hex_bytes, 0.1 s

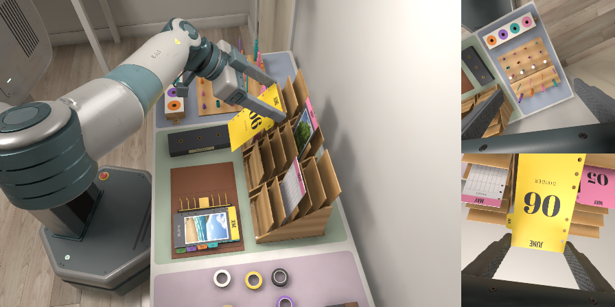R 71 584 553, 73 68 9, -11 0 99, 94. L -62 489 984, 0 100 0, 18 0 98, 128. Camera 909, -4 82 57, 100 5 0

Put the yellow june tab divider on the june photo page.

8F074D85C8048BA7FF4938007FF800800800800000
